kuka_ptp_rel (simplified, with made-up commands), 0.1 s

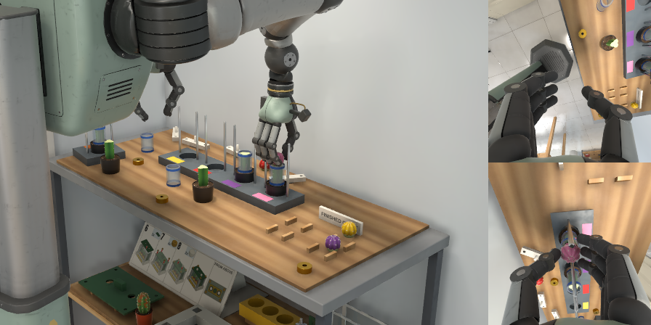R joints 97 15 -120 77 -65 14 -15, 585 -110 964, -4 -1 -100, -98 20 4, 30, tips 0 -23 144, 23 20 146, 0 25 147, -23 20 146. L joints 125 16 -112 133 -59 18 -8, 338 49 1109, -3 2 -100, 83 -56 -3, 38, tips 0 29 145, 23 -27 146, 0 -27 146, -23 -27 146. Torso joints 849. Base. Camera -799 -981 1578, 76 53 -36, 57 -82 1

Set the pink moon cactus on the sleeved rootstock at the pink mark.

R: GRIP(27.6)
R: SET_thumb({thumb_x 0.0, thumb_y -2.1, thumb_z 0.1})
R: SET_middle({middle_x 0.0, middle_y 3.0, middle_z 0.5})
L: GRIP(38.0)
